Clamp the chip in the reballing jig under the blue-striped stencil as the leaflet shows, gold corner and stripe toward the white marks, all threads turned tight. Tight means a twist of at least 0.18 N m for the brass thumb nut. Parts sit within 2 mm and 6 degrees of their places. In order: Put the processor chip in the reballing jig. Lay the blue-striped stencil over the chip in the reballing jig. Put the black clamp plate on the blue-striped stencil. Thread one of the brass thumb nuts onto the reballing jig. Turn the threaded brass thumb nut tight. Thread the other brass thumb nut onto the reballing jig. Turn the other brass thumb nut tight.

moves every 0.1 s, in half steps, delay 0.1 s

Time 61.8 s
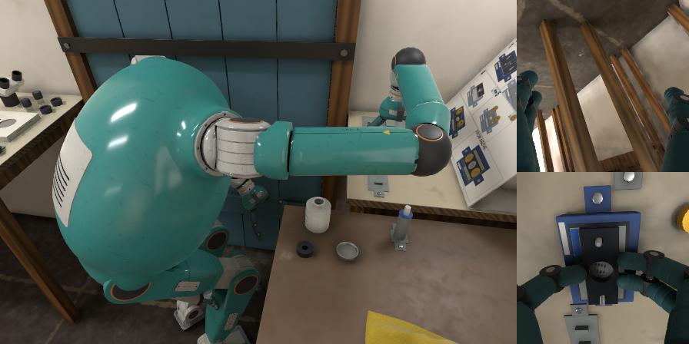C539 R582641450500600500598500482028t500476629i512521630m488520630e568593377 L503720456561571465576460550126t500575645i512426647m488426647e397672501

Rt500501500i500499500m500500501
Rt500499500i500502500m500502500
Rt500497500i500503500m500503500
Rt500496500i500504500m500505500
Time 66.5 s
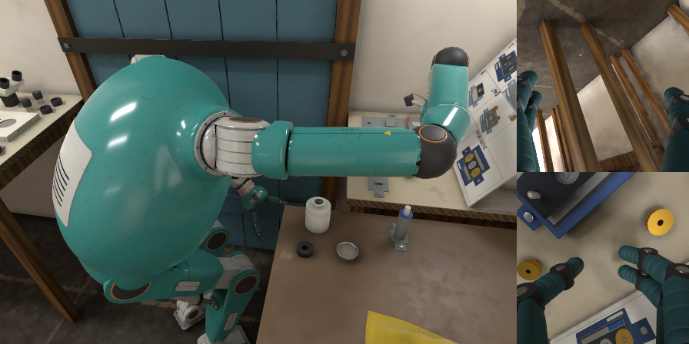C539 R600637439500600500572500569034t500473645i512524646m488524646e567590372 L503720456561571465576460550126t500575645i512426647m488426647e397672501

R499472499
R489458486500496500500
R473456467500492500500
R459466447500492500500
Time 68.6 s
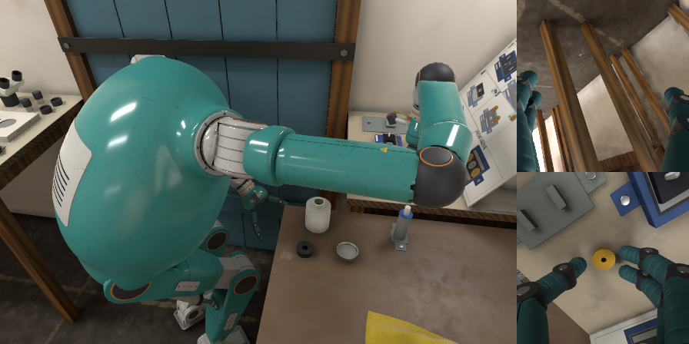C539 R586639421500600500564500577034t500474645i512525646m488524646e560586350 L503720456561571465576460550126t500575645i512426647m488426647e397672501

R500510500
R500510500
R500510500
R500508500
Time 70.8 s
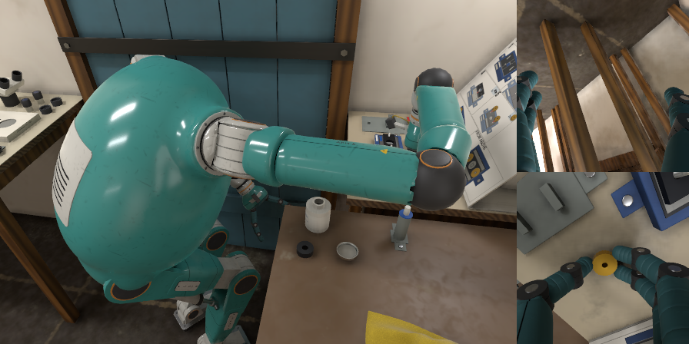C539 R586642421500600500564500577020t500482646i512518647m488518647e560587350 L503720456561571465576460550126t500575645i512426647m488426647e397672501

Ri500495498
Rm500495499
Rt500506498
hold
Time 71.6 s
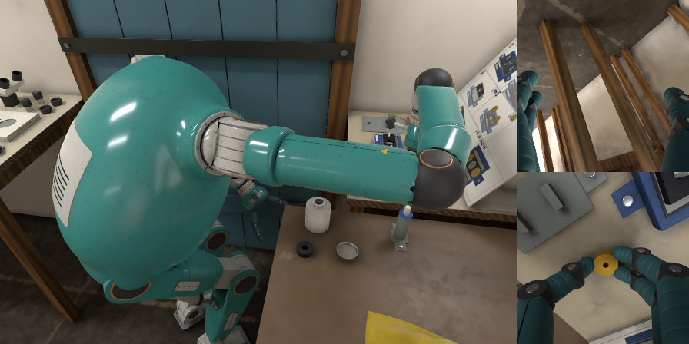C539 R586640421500600500563500578018t500483645i512518646m488518647e560587350 L503720456561571465576460550126t500575645i512426647m488426647e397672501

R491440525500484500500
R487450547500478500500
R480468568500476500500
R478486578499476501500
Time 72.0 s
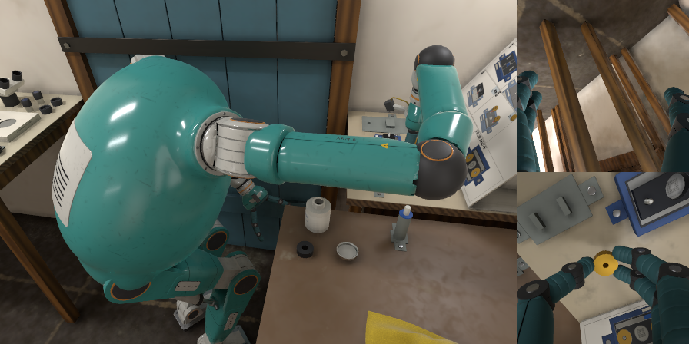C539 R584629428500600500552500585018t500483645i512518646m488518647e563586359 L503720456561571465576460550126t500575645i512426647m488426647e397672501

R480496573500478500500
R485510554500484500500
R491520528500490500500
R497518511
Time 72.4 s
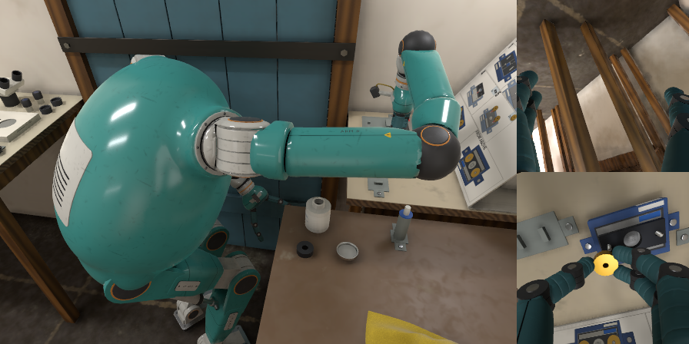C539 R580629441500600500540500592018t500483645i512518646m488518647e566589370 L503720456561571465576460550126t500575645i512426647m488426647e397672501

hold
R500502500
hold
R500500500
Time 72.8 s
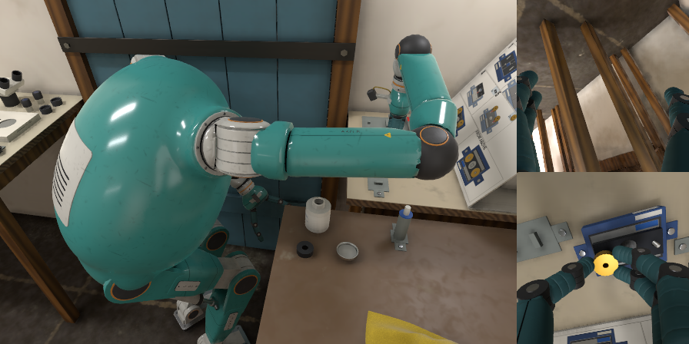C539 R580631442500600500539500592018t500483645i512518646m488518647e566589370 L503720456561571465576460550126t500575645i512426647m488426647e397672501

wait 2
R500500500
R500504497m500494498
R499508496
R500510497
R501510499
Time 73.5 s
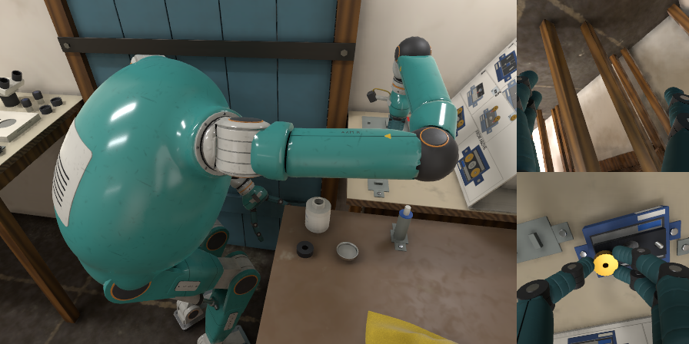C539 R580632442500600500539500592018t500483645i512518646m488518647e566590370 L503720456561571465576460550126t500575645i512426647m488426647e397672501

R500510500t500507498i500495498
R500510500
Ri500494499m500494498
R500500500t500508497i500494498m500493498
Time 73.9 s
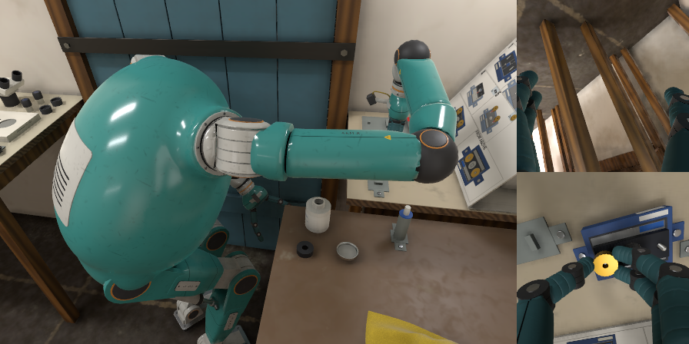C539 R580634442500600500539500592017t500483645i512517646m488517646e566590369 L503720456561571465576460550126t500575645i512426647m488426647e397672501

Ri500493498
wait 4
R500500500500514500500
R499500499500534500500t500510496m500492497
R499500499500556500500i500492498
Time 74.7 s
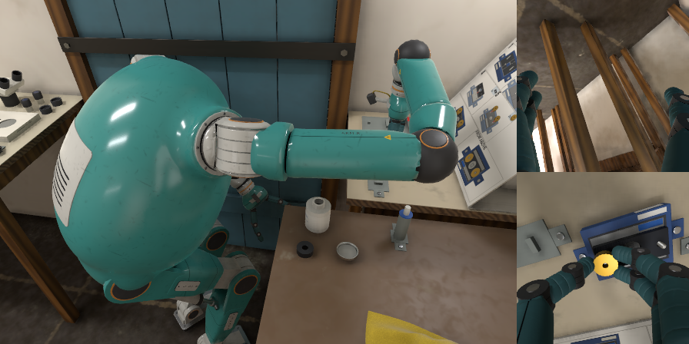C539 R580634442500600500549500587017t500484645i512517646m488518646e566590370 L503720456561571465576460550126t500575645i512426647m488426647e397672501

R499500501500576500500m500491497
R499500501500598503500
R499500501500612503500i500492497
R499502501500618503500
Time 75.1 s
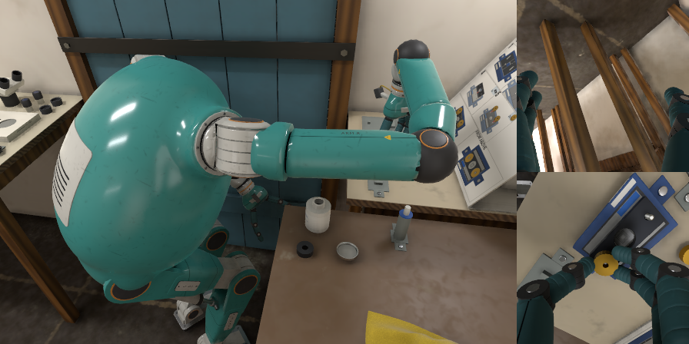C539 R579634442500600500593500536017t500484645i512517646m488518646e566591370 L503720456561571465576460550126t500575645i512426647m488426647e397672501

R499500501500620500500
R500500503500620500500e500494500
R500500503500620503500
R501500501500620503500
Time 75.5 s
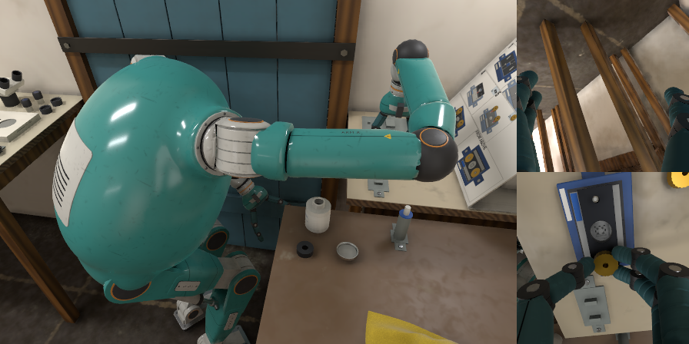C539 R579634443500600500587500451017t500484645i512517646m488517646e567590370 L503720456561571465576460550126t500575645i512426647m488426647e397672501

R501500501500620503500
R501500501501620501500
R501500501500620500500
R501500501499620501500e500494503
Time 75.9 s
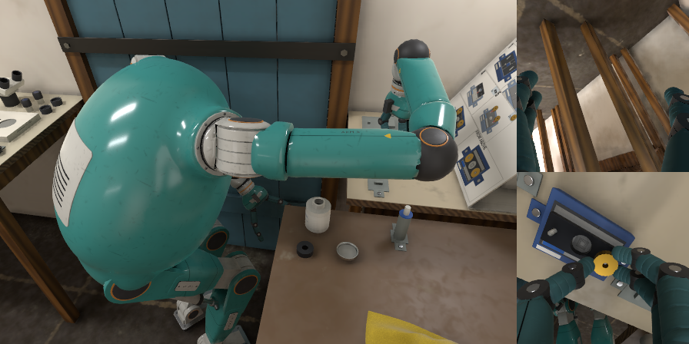C539 R580634443500600500517500401017t500483645i512517646m488517646e567590371 L503720456561571465576460550126t500575645i512426647m488426647e397672501

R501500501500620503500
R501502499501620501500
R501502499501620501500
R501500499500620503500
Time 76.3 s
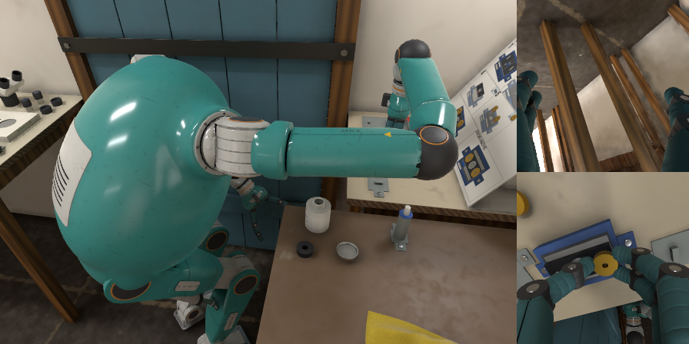C539 R580634443500600500434500425017t500483645i512517646m488517646e566590370 L503720456560571465577460550126t500575645i512426647m488426647e397671501

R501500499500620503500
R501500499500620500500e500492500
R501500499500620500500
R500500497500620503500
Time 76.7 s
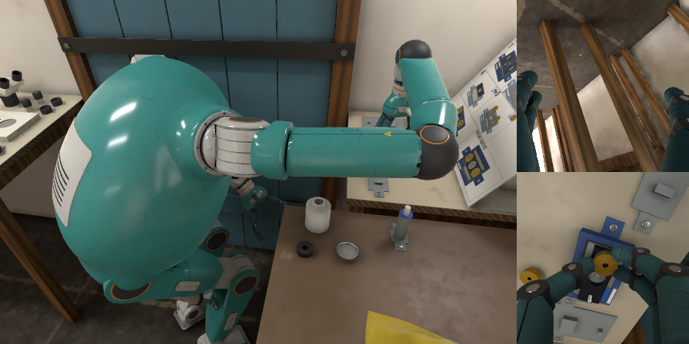C539 R581634442500600500400500504017t500483645i512517646m488517646e566589370 L503720456561571465576460550126t500575645i512426647m488426647e397672501

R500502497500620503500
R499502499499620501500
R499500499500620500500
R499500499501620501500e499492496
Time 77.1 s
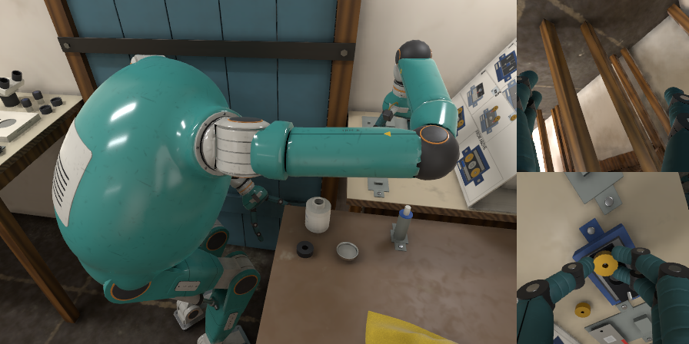C539 R580634442500600500440500580017t500483645i512517646m488517646e566589369 L503720456561571465576460550126t500575645i512426647m488426647e397672501

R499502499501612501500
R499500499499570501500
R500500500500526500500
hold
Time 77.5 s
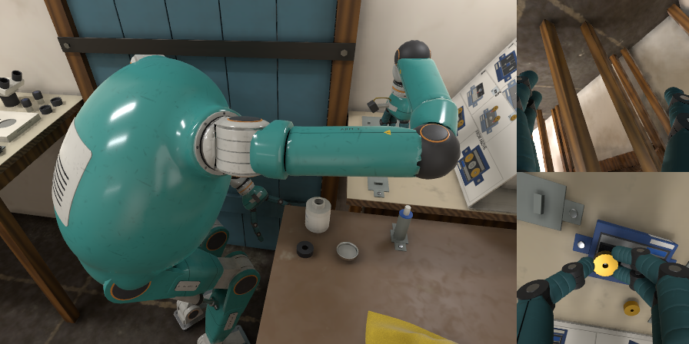C539 R580634442500600500489500599017t500483645i512517646m488517646e566588369 L503720456561571465577460550126t500575645i512426647m488426647e397672501

hold
R501502499500498500500t500508497i500494498m500494498
R501502499500494500500t500503499i500498499m500498499
R500500500500482500500t500499500i500501500m500501500
